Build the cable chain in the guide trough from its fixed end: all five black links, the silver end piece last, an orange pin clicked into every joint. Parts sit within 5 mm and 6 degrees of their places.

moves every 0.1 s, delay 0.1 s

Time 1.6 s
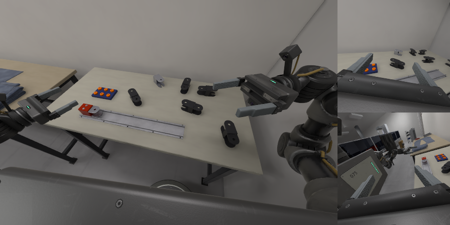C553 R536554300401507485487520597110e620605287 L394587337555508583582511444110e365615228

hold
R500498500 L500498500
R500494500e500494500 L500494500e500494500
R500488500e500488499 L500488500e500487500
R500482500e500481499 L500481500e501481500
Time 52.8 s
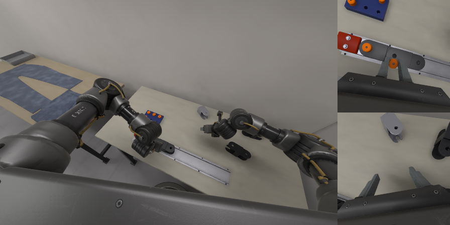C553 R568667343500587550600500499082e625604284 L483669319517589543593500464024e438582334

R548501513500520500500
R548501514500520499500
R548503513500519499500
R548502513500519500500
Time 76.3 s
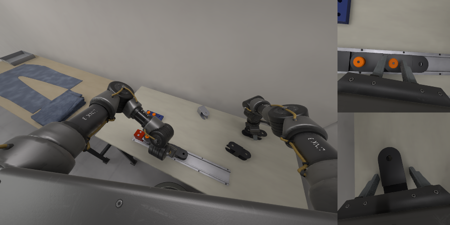C553 R653685342548586484469500405082e609589305 L505674315527588540583500444039e450585332

R500500500500500500460
R500500500500500500460
R500500500499500500460
R500500499499500500465
R500500500500500500500
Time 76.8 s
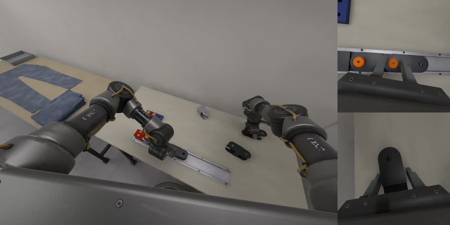C553 R653685342548586484469500405059e608589306 L505674315526588540583500444039e450585332

R500500500
hold
hold
hold
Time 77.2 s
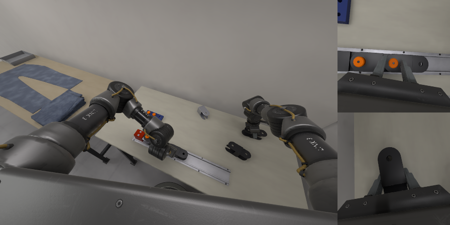C553 R653685342548586484469500405052e608589305 L505674315526588540583500444039e450585332

hold
R500492500 L500493500
R500484500500498500500 L498485503
R500475502500492500500 L492477514500499500500
R497471502500485500500 L484475527500497500500
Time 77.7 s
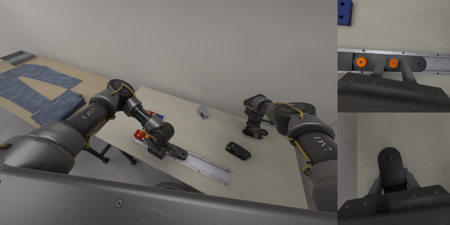C553 R653681342548586485471500404052e611586305 L505670316527588540583500444039e451583332

R493467504500481500500e534459489 L475480538500496500500e455474509
R488468506500480500500 L470489545500496500500e444481505
R481472509500479500500 L468496549500497500500e439487500
R475479512500479500500 L468499551500497499500e442491495
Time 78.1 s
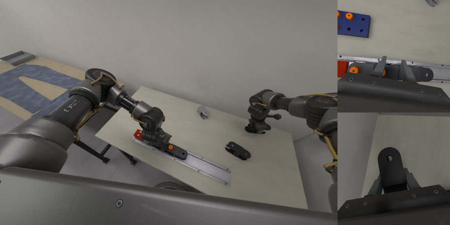C553 R650669344551586498497500400052e624571301 L495663332524588541586501449039e435573336

R472487513499479500500 L469500550500497499500
R470494514499479500500 L469500550500496500500
R467499513500479501500e500499500 L469499550500496500500
R466501511500479501500e502502498 L470500550500496500500
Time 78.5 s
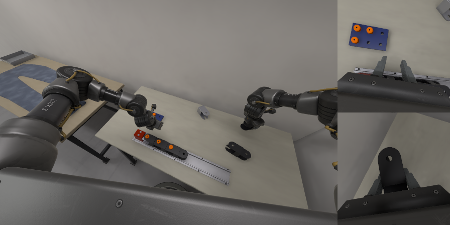C553 R639664349549586513526499403052e626564300 L483663352522588542588500453039e415570334

R465501508500479500500 L471504550500497499500
R464500505500479500500 L474509549501497499500
R464501502500479500500 L480518546501497500500
R464501499500479501500 L487525540500496500500
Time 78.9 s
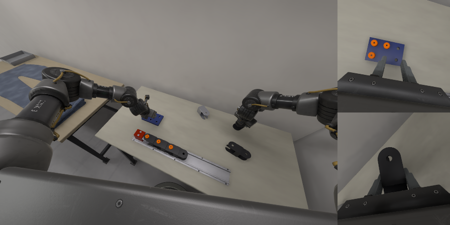C553 R624664352543586526553499415052e626564300 L471666372521588543590500457039e406569331

R466501496500480501500 L496524527
R467501493500480500500 L501518515
R466501490500479500500e506505494 L503510505
R466500487500479500500e509506492
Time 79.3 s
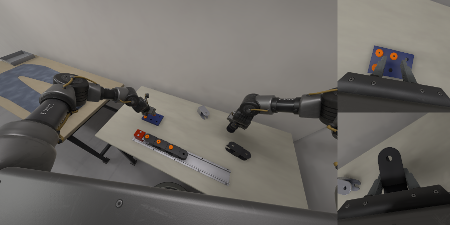C553 R610665351534586537575499433052e627563300 L470674382520588543591500459039e409575331

R467500485500479501500e510504491
R468500484500479501500e507501493
R469501482500479500500e508501494
R470500481500479500500e507502493
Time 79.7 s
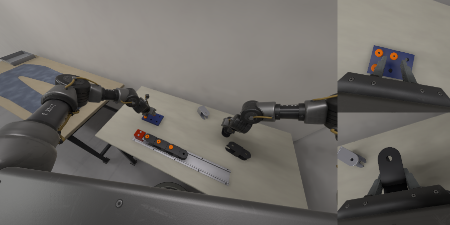C553 R597665345521586546591500458052e630565297 L470675382520588543591500459039e410576331

R470501479500479500500e508504492
R471500478500479501500e511509486
R472500476500479501500e513512483
R474500475500479501500e513512482
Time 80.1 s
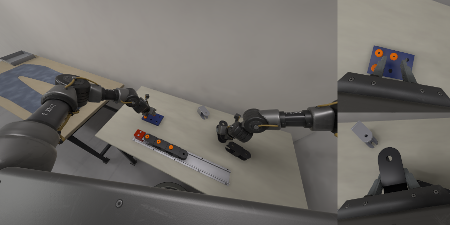C553 R586665336507586550599499486052e633567294 L470675382520588543591500459039e410576331

R474501474500479500500
R474500474500479500500
R474500473500479500500
R476500473500479501500
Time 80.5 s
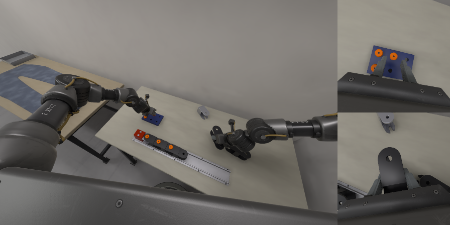C553 R575665326493586550599499515052e637571288 L470675382520588543591500459039e410576331

R476501472500479501500
R477500472500479501500
R476500471500479500500e504508492
R476500472500479500500e502507494
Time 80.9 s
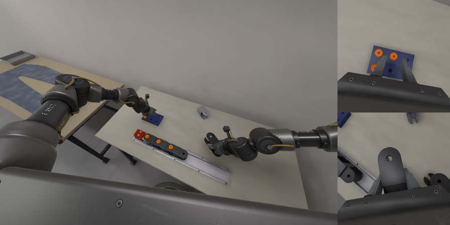C553 R566665315478586546590500543052e641575283 L470675382520588543591500459039e410576331

R475502472500479500500e500509496
R476503473500479501500e499510496
R476507473500479501500
R476510474500479500500
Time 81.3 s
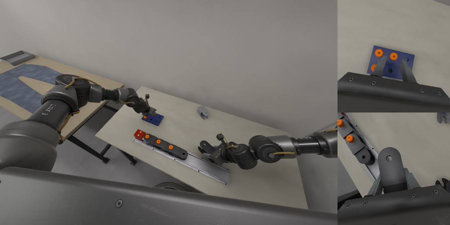C553 R556667304466586538574500567052e641579281 L470675382520588543591500459039e410576331

R477516477500479500500
R479522483500479500500
R484527490500482500500
R488528495500485500500
